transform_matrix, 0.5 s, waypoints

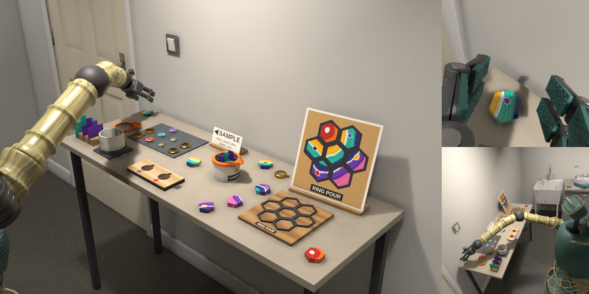R 1112 125 103, 78 12 -62, 16 -99 0, 68. Base. Camera -589 -1414 910, 75 49 -43, 54 -84 -2
matrix: 0.611 0.161 0.775 1.112 0.103 -0.987 0.123 0.125 0.785 0.005 -0.619 0.103; gripper: 0.068
base: 0.000 0.000 0.000

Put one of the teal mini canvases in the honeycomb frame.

matrix: 0.644 0.065 0.762 1.125 0.041 -0.998 0.051 0.136 0.764 -0.001 -0.646 0.083
